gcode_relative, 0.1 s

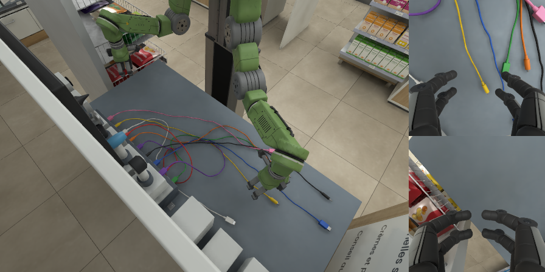R 350 -241 72, 0 0 -100, 50 86 0, 15, tips 19 -16 130, 18 16 130, -18 16 131, -18 -16 131. L 303 579 67, 0 0 -100, -94 34 0, 80, tips 18 52 147, 18 -44 146, -18 -47 147, -18 45 146. Base. Camera 632 613 821, -35 -38 -85, -74 68 1

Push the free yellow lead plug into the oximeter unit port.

T1 G91 G1 X0.0 Y0.0 Z0.0 A0.0 B0.0 C0.0 S15.3
T2 G91 G1 X-0.1 Y2.2 Z-0.9 A0.1 B0.3 C1.9 S61.8
T2 M100 (thumb) 0.0 -3.3 -1.0
T2 M100 (index) 0.0 5.1 -8.1
T2 M100 (middle) 0.0 4.2 -6.2
T2 M100 (ring) 0.0 -5.0 -6.9
